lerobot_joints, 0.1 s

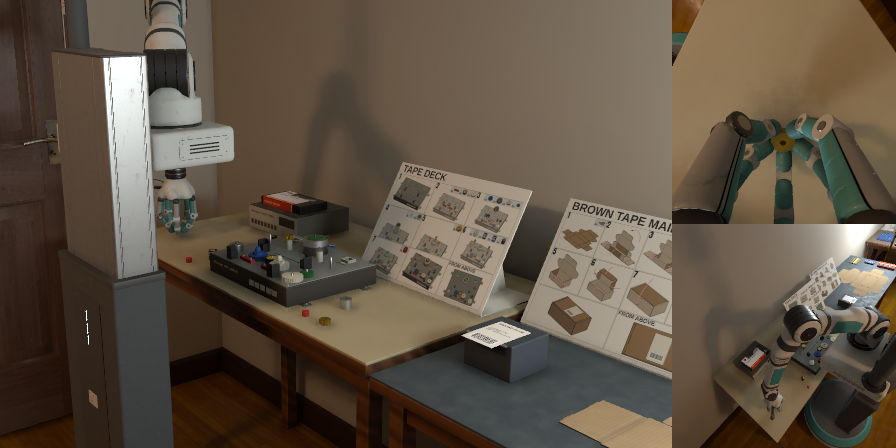R joints -61 60 101 0 19 74, 301 437 831, 0 0 -100, 97 -23 0, 19, tips 0 -19 146, 16 -5 146, 10 13 146, -11 14 146, -18 -6 146. Torso joints 843. Base. Camera -816 -1682 1484, 60 75 -26, 78 -63 0
{"j1.pos": -61.1, "j2.pos": 59.9, "j3.pos": 100.9, "j4.pos": -0.1, "j5.pos": 18.7, "j6.pos": 74.2, "grip.pos": 12, "thumb_x.pos": 0.0, "thumb_y.pos": -18.7, "thumb_z.pos": 146.0, "index_x.pos": 16.4, "index_y.pos": -5.1, "index_z.pos": 145.6, "middle_x.pos": 9.8, "middle_y.pos": 13.4, "middle_z.pos": 146.4, "ring_x.pos": -10.6, "ring_y.pos": 14.4, "ring_z.pos": 146.5, "little_x.pos": -17.6, "little_y.pos": -6.0, "little_z.pos": 146.0, "t1.pos": 842.9, "forward.pos": 0.0, "left.pos": 0.0, "turn_left.pos": 0.0}

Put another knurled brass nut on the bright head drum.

{"j1.pos": -61.1, "j2.pos": 55.5, "j3.pos": 103.4, "j4.pos": -0.1, "j5.pos": 20.7, "j6.pos": 74.2, "grip.pos": 3, "thumb_x.pos": 0.0, "thumb_y.pos": -9.6, "thumb_z.pos": 140.9, "index_x.pos": 4.5, "index_y.pos": -1.7, "index_z.pos": 138.8, "middle_x.pos": 1.6, "middle_y.pos": 2.2, "middle_z.pos": 138.3, "ring_x.pos": -2.1, "ring_y.pos": 3.1, "ring_z.pos": 139.0, "little_x.pos": -5.4, "little_y.pos": -1.2, "little_z.pos": 138.9, "t1.pos": 842.9, "forward.pos": 0.0, "left.pos": 0.0, "turn_left.pos": 0.0}
